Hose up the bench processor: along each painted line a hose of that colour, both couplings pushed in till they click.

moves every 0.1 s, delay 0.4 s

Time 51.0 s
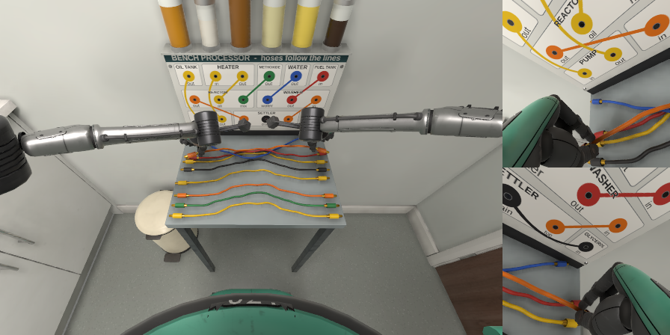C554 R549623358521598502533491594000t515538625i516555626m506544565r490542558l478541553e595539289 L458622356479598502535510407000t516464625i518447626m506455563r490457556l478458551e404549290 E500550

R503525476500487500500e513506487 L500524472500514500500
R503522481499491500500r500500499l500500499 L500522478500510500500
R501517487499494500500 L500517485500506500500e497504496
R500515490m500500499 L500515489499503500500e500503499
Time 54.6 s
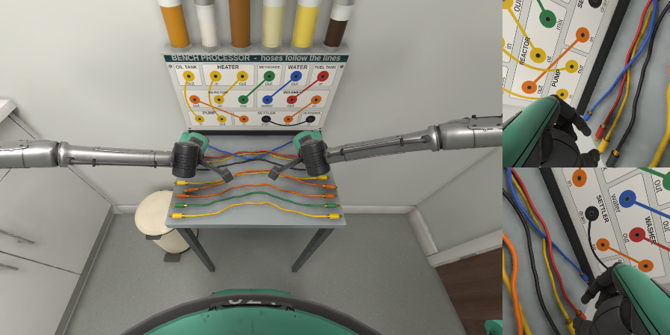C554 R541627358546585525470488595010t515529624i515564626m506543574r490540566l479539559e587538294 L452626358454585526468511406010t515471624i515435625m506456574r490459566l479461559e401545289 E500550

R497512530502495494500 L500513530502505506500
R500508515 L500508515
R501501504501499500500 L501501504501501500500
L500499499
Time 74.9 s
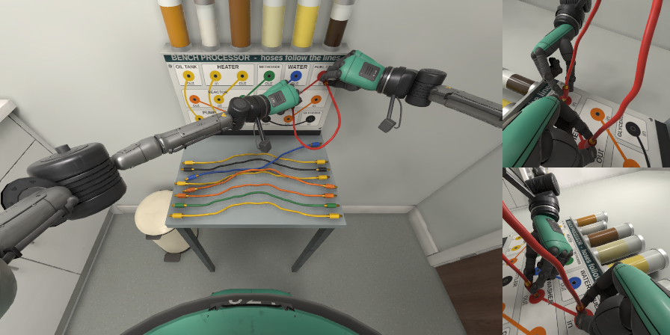C554 R551580384462559571418443503002t513535625i516558626m507545563r490543556l478542551e610546274 L530600385537564568419557490002t512466624i516442626m507455563r490457556l478458551e434566293 E500550

Rt502512496i502491497 Lt501488496i501510496
Rt502514495i502488496 Lt501485495i502512495
R500500503t503519493i503483494 L499500503t502480493i503517493
R499501504t503517494i502485495m500500499 L499501504t503477491i504520492
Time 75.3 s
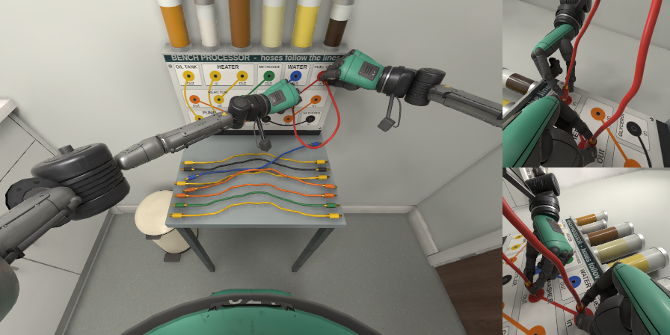C554 R551580385462559572418443503002t513535624i516558626m507545563r490543556l478542551e609546274 L530600386537564568419557490002t513466625i516443626m507455563r490457556l478458551e434566294 E500550

R499501506t503519493i502483493 L499501507t503475490i504521491
R499502508t503521492i502480492 L499501509
R500501510t503524491i503478491 L500500509t503477491
R501502511t503525490i504477491 L498502511t505477491
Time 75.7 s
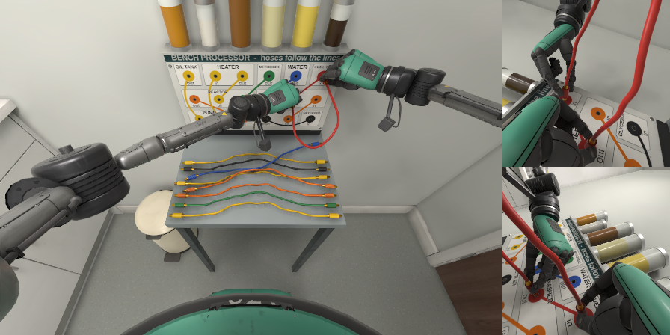C554 R551580385462559572418443503001t513536624i517558626m507545563r490543556l478542551e609546274 L530600386537564568419557490001t512466624i516443625m507455563r490457556l478458551e435567294 E500550

R501502511 L497502511
L497502510
R499501505 L498500506
R498500500 L500500500
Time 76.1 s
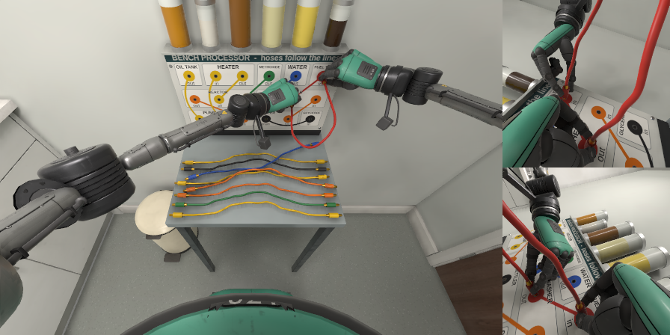C553 R551580387462558572418443503000t513536624i519558626m507545563r490543556l478542551e608546277 L530600388537564567418557491001t512466624i516444625m507455563r490457556l478458551e437567295 E500550

R498500498 L501500498
hold
Rt506524490
hold
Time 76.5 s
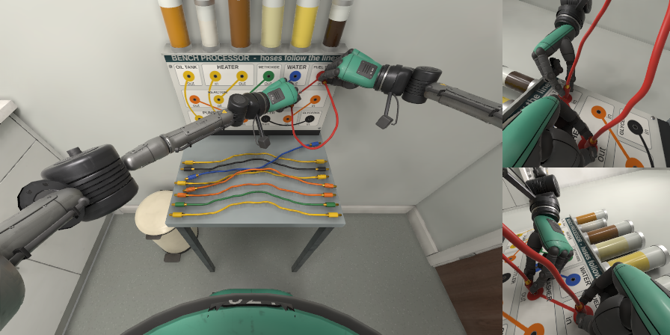C553 R551580387462559572418443503000t512536624i519557626m507545562r490543556l478542551e608546277 L530600388537564568418557491001t513466624i516444625m507455563r490457556l478458551e436567295 E500550

Li503519492
Lt503484495i502512496
Rt503512496i500488496 Lt502492498i501506498
Rt499500500i500499500 Lt501500500i500501500
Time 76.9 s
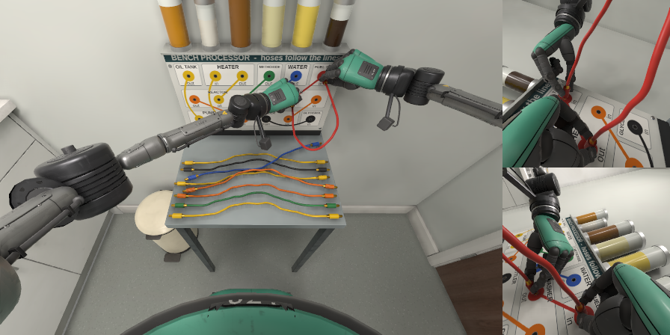C554 R551580386462559572418443504000t512536624i518557626m507545562r490543556l478542551e609546275 L530600387536564568418557490001t512466624i516444625m507455563r490457556l478458551e435567294 E500550

Rt500499500i500501500 Lt500501500i500500499
Rt500499500i500502500 Lt500501500i500499500
Rt500499500i500502500 Lt500501500i500498500
Rt500498500i500503500 Lt500502500i499497500
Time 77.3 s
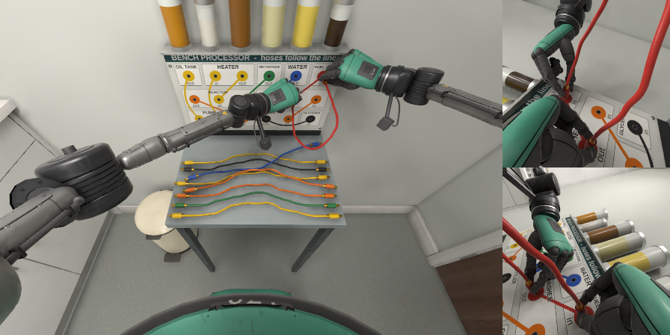C554 R551580386462559572418443504001t512535624i518558627m507545562r490543556l478542551e609546275 L530600387536564568419557490002t512466624i516443626m507455563r490457556l478458551e435567294 E500550

Rt502494500i499506499m500499504r500498503l501498502 Lt501504500i499494500m500501504r500502503l501502502
Rt504494500i498505499m500499506r500499503l501498503 Lt502503500r500503504l500501502
Ri498503499m499500507r500498506l500498505 Lt503501500m499501508r500502506l501502506
Rt502500500i498501500m499500506 Lr500500504l500500504
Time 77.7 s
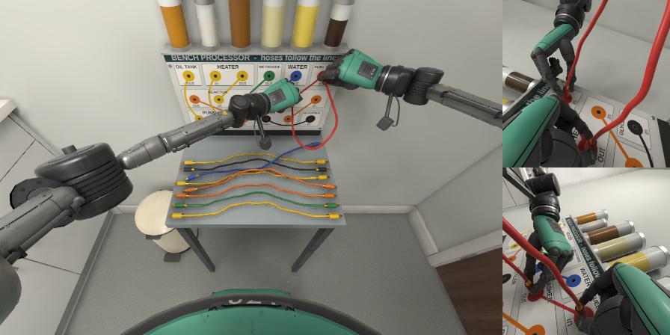C554 R551580386462559572418443503005t511533624i518560627m507545562r490543556l478542551e609546275 L530600387536564568418557490005t512469625i516441626m507455563r490457556l478458551e436567294 E500550

R501500498t501502500m500500502 L500500498r500500503l500501502
R501500494i499499500m500500502r500500502l501500502 L499500494m500500502r500500502l500500502
R501501490m500500502r500500502 L498500490m500500502r500500502
R500501489r500500502l501500502 L498500489m500500502r500500502
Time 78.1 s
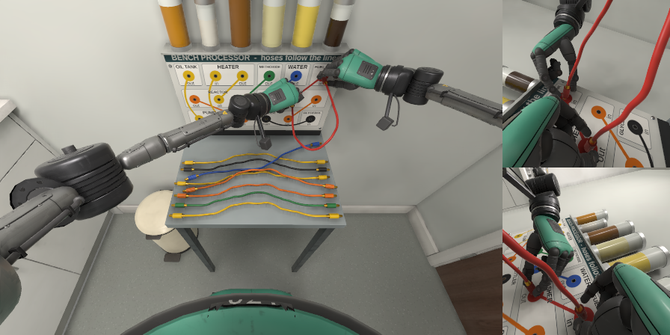C554 R551580386462559572418443503013t515527624i516565626m506544569r490541561l478539555e609546275 L530600387536564568419557490010t514472625i515436626m506457569r490460561l478460555e436567294 E500550

R500500491m500500502r500500502l500500502 L499500491m500500502r500500502l501500502
Rm500500502
R500500499r500499501 L500500499
Rr500499501 Lm500499501
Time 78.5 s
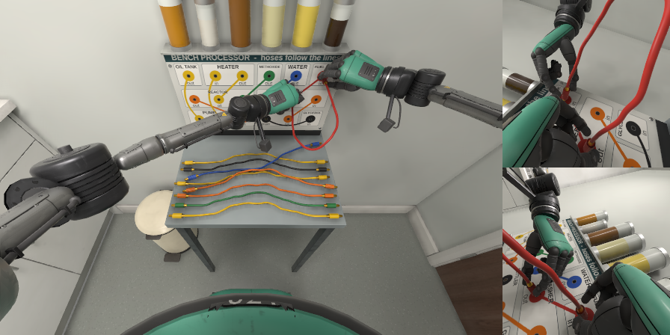C554 R551581383462559572418443503010t515529624i515565626m506544572r490541564l479539558e611546272 L530600384536564568418557490010t515471625i515435626m506457572r490459564l478460558e432566293 E500550

hold
Rt500503500i500496500 Lt500496500i500504500
R501500499t500505500i501494500 Lt500494500i500506500
Ri501494500 L499499500i501506500
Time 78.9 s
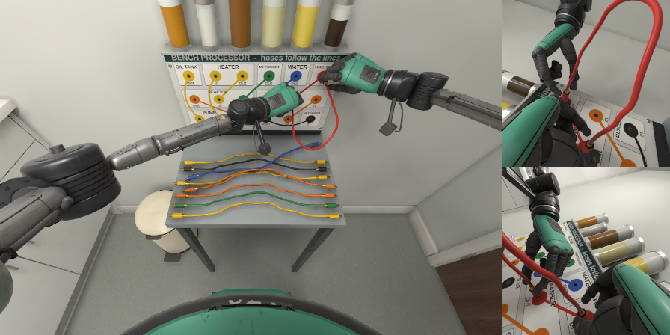C554 R551581382462559572418443503010t515529624i515565626m506543574r490540566l478539559e611546271 L530601383536564568418557490010t515471625i515435626m506457574r490460566l479460559e431566293 E500550

R502501499t500504500i501493500 Lt500495500i501506500
Rt500504500i501494500 Lt500495500i501506500
Rt500504500i501493500 L499500499t500495500i500506500
Rt500504500i500498499 Li500502500
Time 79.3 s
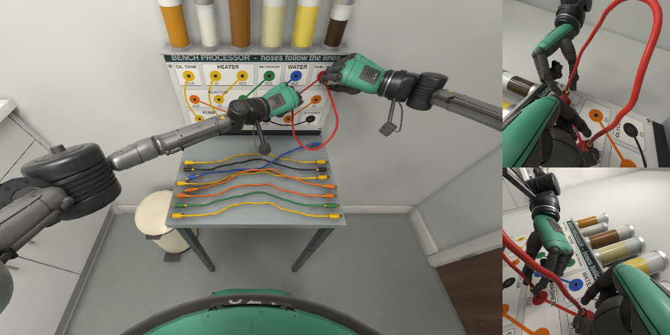C554 R551581381462559572418443503005t515532624i516560626m506544574r490540566l478539559e611546271 L530601383536564568418557490004t515467625i515439626m506456574r490460566l479460559e431566293 E500550

Rt500507498i501491497 Lt501486496i502515495m500500498r500500499l500500499
R500500501t502520493i504478491m500500497r500501498l501500498 L500500501t503475490i505527489m500500497r500500497l500500497
R499498501t503530486i506467483r500500497 L501500501t504468485i507535483m500500497
R499497501t504533483i508464480m500500497l501500497 L501499502t504468484i507534482m500500497r500500497
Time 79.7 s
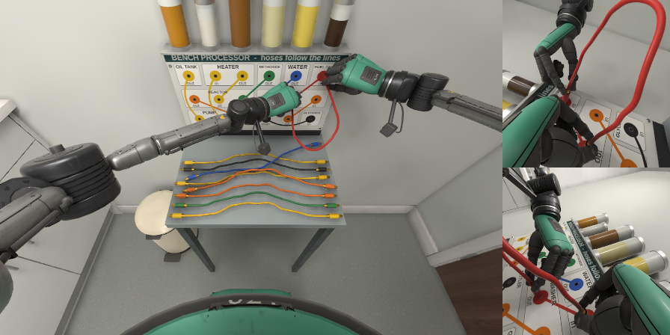C554 R552581381462558572418443503000t515535625i517555627m506544574r490540566l478539559e612546271 L529600383537564568419557490000t515464625i516444627m506456574r490460566l479460559e431566293 E500550

R499498502m500500497r500500497 L500500505t504466484i507535482m500500497r500500497l501499498
Rm500500497r500500497l501500497 L498500509t504465482i508536480m500500497l501499498
R500500505m500500497r500500497 L496501515t504464482m500500497r500500497l501499498
R500501508m500500497r500500497l500500498 L493502521m500500497l500500498
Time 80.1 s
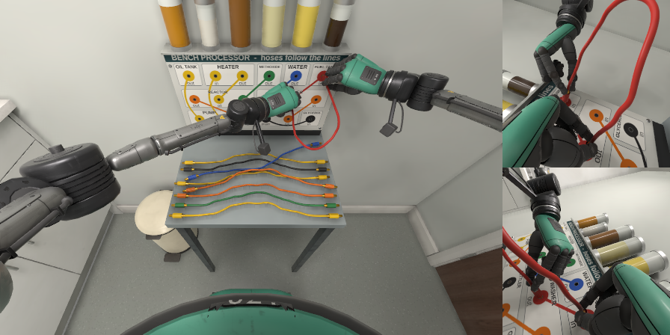C554 R552581381462559572418443503000t516537624i516554626m506544572r490540564l479539558e611546271 L530600383537564568418557490000t515462625i516445626m506456571r490460563l479460557e431566293 E500550

R500502512m500500497r500501497l500500498 L492502522m500500497r500499497l500500498
R500503516 L493503519i507536480m500500497l500500498
R501504519m500500497r500501498l500501498 L492504518500498501500
R501505521 Lm500499498r500499498l500499498
